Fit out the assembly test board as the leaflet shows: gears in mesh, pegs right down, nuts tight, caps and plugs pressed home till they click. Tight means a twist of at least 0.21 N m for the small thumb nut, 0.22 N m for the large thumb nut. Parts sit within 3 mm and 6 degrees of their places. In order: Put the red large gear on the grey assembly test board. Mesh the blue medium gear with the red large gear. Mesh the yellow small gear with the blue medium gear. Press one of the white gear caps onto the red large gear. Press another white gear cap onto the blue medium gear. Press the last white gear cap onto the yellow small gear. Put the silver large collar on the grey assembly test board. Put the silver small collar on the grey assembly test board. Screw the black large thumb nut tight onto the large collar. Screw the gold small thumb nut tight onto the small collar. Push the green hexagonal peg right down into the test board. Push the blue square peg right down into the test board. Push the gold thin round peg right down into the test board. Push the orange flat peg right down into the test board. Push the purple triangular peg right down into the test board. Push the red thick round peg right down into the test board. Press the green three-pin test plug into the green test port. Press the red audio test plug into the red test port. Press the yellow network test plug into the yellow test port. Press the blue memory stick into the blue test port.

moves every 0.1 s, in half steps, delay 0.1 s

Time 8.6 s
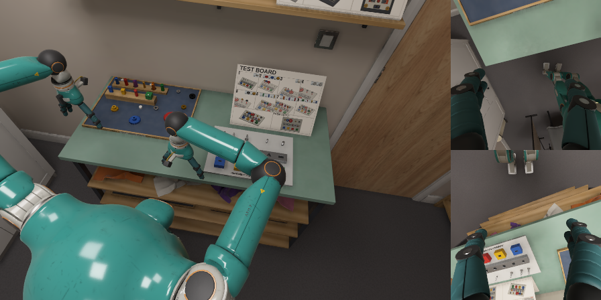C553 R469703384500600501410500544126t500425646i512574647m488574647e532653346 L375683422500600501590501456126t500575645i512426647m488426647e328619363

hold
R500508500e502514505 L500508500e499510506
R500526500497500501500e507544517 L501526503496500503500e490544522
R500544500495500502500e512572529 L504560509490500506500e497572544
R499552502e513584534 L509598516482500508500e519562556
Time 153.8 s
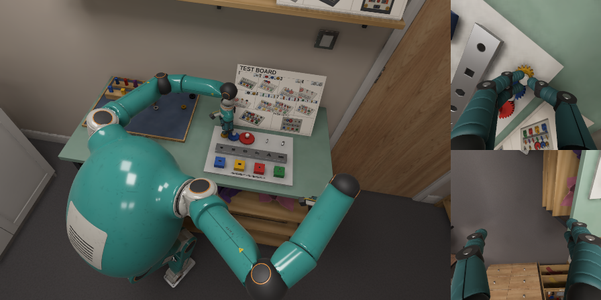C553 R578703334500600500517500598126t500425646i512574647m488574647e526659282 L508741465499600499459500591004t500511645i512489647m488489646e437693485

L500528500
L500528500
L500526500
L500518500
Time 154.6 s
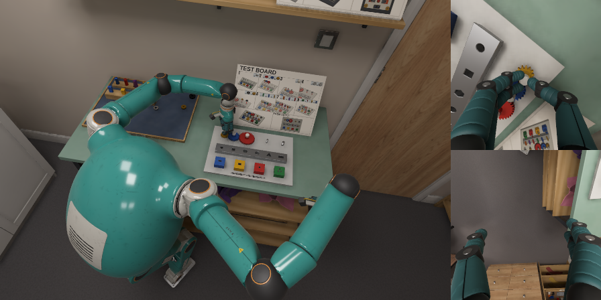C553 R578703334500600500517500598126t500425646i512574647m488574647e526659282 L508741465499600500459500591004t500511644i512489647m488489646e437693485

Lt500493498i500508497m500507498
Lt500497499i500504498m500504499
hold
Lt500498499i500503499m500503499
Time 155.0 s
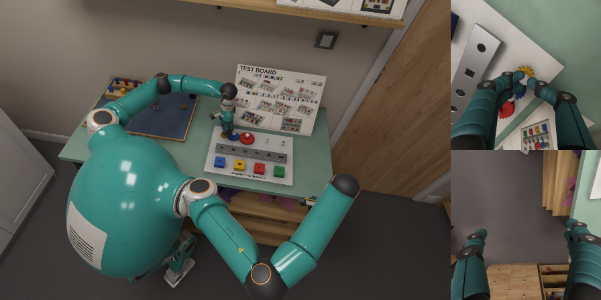C553 R578703334500600500517500598126t500425646i512574647m488574647e526659282 L508741465499600499459500591007t500512645i512489647m488488647e437693485

Lt500499500i500501500m500501500
Lt500501500i500499500m500499500
Lt500502500i500498500m500498500
Lt500503500i500497500m500497500
Lt500504500i500496500m500496500
Lt500509501i500490500m500492500
Lt500507501i500490500m500492500
Lt500504500i500494500m500495500
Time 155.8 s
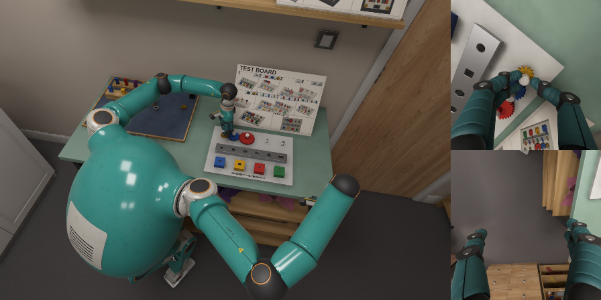C553 R578703334500600500517500598126t500425646i512574647m488574647e526659282 L508741465499600499459500591016t500517645i512484647m488484647e437693485

Li500499500m500499500
L500498500
L500496500
L500494500t500501500
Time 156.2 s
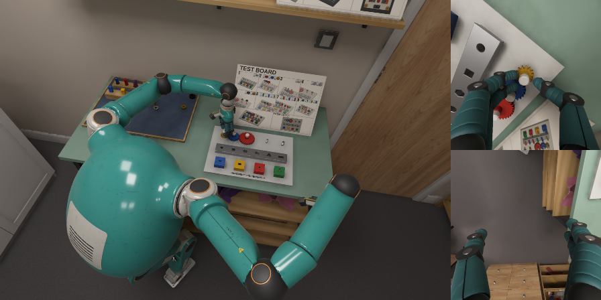C553 R578703334500600500517500598126t500425646i512574647m488574647e526659282 L508741465499600499459500591025t500521645i512479647m488479647e437693485

L500494500
L500494500
L500496500
hold
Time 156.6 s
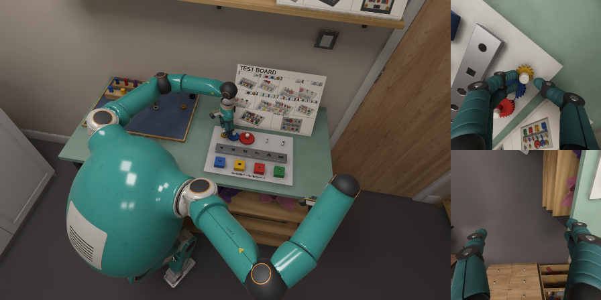C553 R578703334500600500517500598126t500425646i512574647m488574647e526659282 L508740465499600499459500591026t500522645i512479647m488480647e437693485

hold
L500480500t500504500i500496500m500495500
L496458503
L485434510502504501500m500496500e489444508
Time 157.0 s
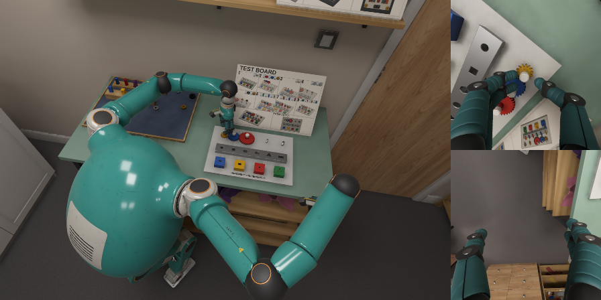C553 R578703334500600500517500598126t500425646i512574647m488574647e526659282 L508737465499600499459500591029t500524645i512477647m488477647e437692485

L467422519502508501500e468424517
L441424534500512500500e439432528
L417440548498516499500e417448535
L404460555498518499500e398460536
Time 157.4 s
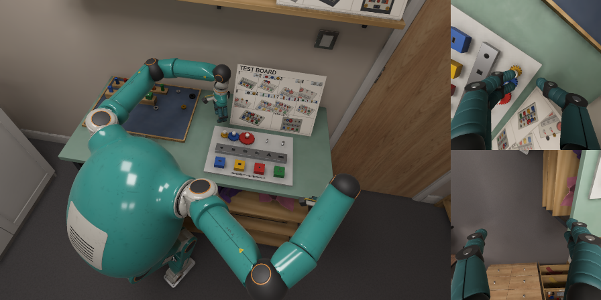C553 R578703334500600500517500598126t500425646i512574647m488574647e526659282 L498721470499600500466499594034t500526645i512475647m488475647e430678488

L396476557499518502500e391470532
L395488559499518502500
L394492561500518500500
L392498560500518500500
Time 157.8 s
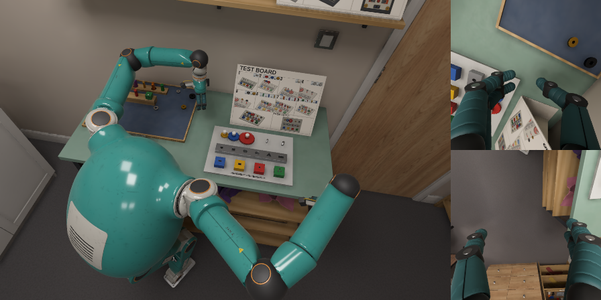C553 R578703334500600500517500598126t500425646i512574647m488574647e526659282 L475716483499600500480500598034t500526645i512475647m488475647e406672495

L393500558499518502500
L394500556499518502500
L392500555500518500500
L392500553500518500500
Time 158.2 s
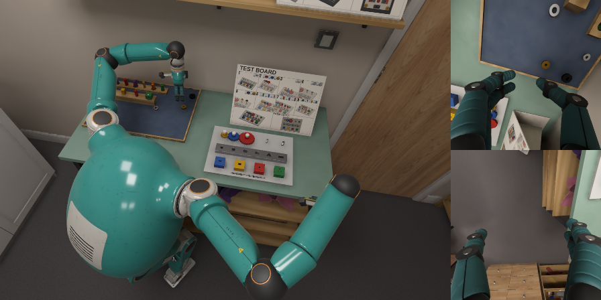C553 R578703334500600500517500598126t500425646i512574647m488574647e526659282 L450716496499600500493500600034t500526645i512475647m488475647e381673495

L390500552500518500500
L389500549500518500500
L387500548500518500500
L387502543500518500500
